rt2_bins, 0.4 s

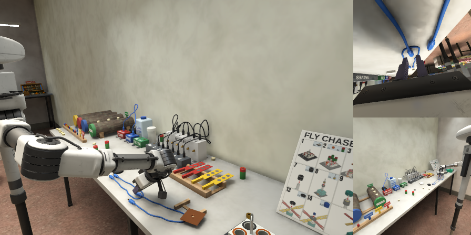R 664 41 33, -52 48 -71, -68 -73 0, 21. Base. Camera 787 -794 504, 5 97 -22, 100 -6 -4

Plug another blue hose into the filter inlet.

0 127 128 121 128 128 128 207 128 128 128
